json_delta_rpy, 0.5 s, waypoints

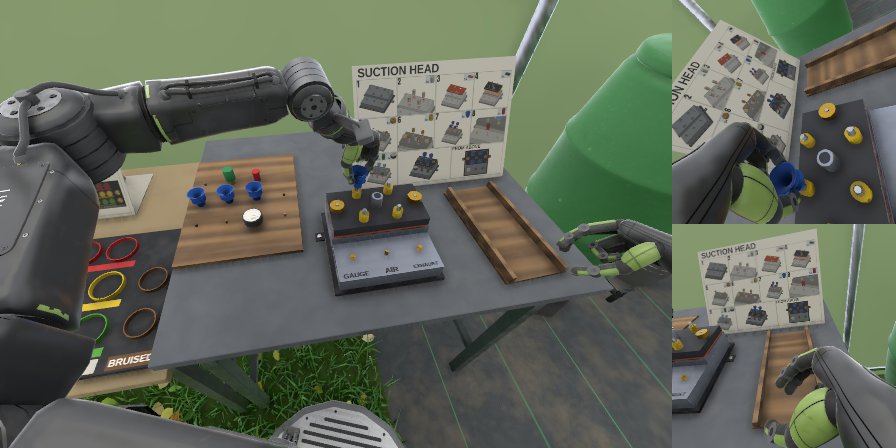R 445 -351 104, -4 72 -70, 100 8 2, 37, tips 15 21 124, 23 73 125, 7 73 125, -10 40 66, -21 39 59. L 554 47 145, 0 1 -100, -76 65 0, 13, tips 15 -27 124, 16 -65 125, 7 -45 63, -10 -42 56, -22 -42 51. Base. Head 10 49. Camera 99 12 509, 65 12 -75, 18 -98 0

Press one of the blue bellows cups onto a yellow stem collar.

{"right": {"position": {"x": -0.3, "y": 0.0, "z": 0.1}, "grip": 0.39, "thumb": {"thumb_x": 0.1, "thumb_y": 0.1, "thumb_z": 0.0}, "middle": {"middle_x": 0.0, "middle_y": -0.1, "middle_z": 0.0}, "ring": {"ring_x": -0.1, "ring_y": -0.1, "ring_z": 0.0}, "little": {"little_x": -0.5, "little_y": 0.1, "little_z": -0.5}}, "left": {"position": {"x": 0.0, "y": 0.4, "z": -5.8}, "grip": 0.00, "thumb": {"thumb_x": 0.6, "thumb_y": -8.5, "thumb_z": -1.9}, "index": {"index_x": 0.8, "index_y": 9.3, "index_z": -2.7}, "middle": {"middle_x": 0.0, "middle_y": -0.1, "middle_z": 0.1}, "ring": {"ring_x": -0.1, "ring_y": -0.2, "ring_z": -0.1}, "little": {"little_x": 0.6, "little_y": 0.4, "little_z": 0.3}}, "base": {"forward": 0.0, "left": -0.1, "turn_left": 0.0}}
